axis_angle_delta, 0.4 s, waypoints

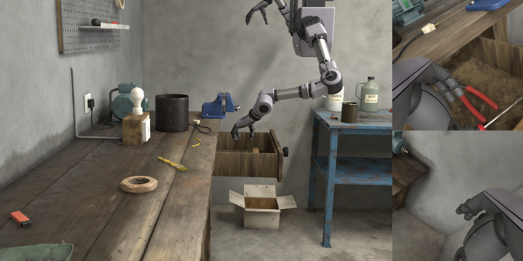R 280 -352 1399, 0 0 -100, 100 0 0, 96, tips 15 -12 123, 26 105 124, 5 106 125, -16 106 122, -40 102 103. L 365 386 831, -4 -25 -97, -94 34 -5, 46, tips 15 -16 124, 23 -77 125, 5 -78 125, -14 -78 122, -35 -78 110. Base. Camera 434 2548 1327, 8 -97 -21, -100 -8 1

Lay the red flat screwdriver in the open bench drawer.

right position: 0.0 0.0 0.0
left position: 0.1 0.1 8.4; rotation: -0.95 0.21 -0.24 0.3; gripper: 5.5; thumb: 0.0 0.4 0.0; index: 0.0 -0.4 0.0; middle: 0.0 -0.4 0.0; ring: 0.0 -0.3 0.0; little: -0.1 -0.4 0.0
base: 0.0 0.0 0.0
